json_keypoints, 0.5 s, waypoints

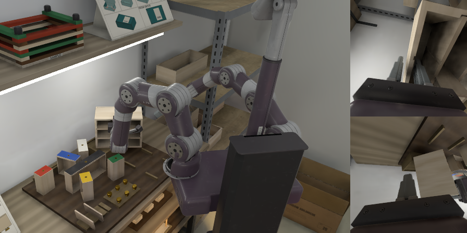R 569 179 173, 17 71 -68, -97 24 0, 0. L 493 375 220, 100 -8 1, 1 0 -100, 30. Base. Camera -866 490 1042, 83 -23 -51, -22 -97 8
{"right": {"points": [548.2, 93.4, 254.9, 578.8, 176.6, 173.4, 559.4, 181.4, 173.5]}, "left": {"points": [373.5, 384.9, 219.2, 493.3, 375.4, 195.0, 493.0, 375.1, 245.0]}, "base": [0.0, 0.0, 0.000]}

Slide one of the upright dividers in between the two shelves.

{"right": {"points": [548.1, 93.4, 254.9, 578.8, 176.7, 173.5, 559.0, 181.5, 173.5]}, "left": {"points": [402.3, 382.7, 218.8, 522.1, 373.4, 194.3, 521.9, 373.2, 244.3]}, "base": [-0.1, 0.2, 0.000]}
